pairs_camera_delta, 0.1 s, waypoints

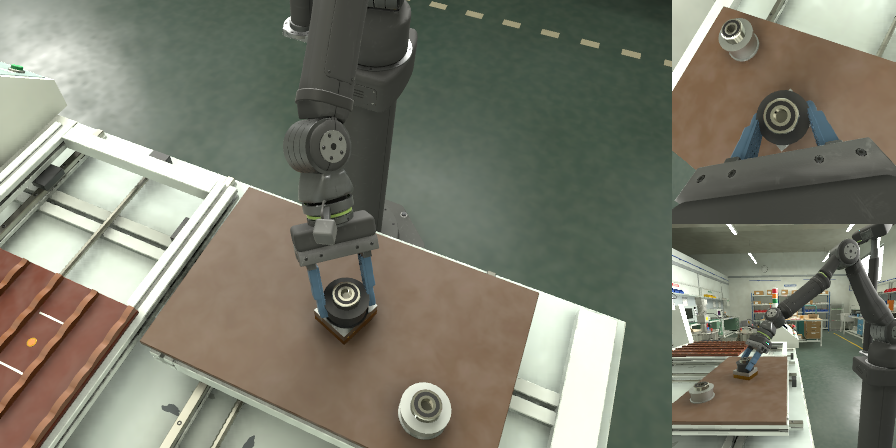R 14 110 783, 18 95 25, -96 22 -16, 59. Camera 744, 0 -59 -81

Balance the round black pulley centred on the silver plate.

position x=+0 y=+0 z=+0 rotation rx=+0.1 ry=+0.0 rz=+0.0 grip=+40
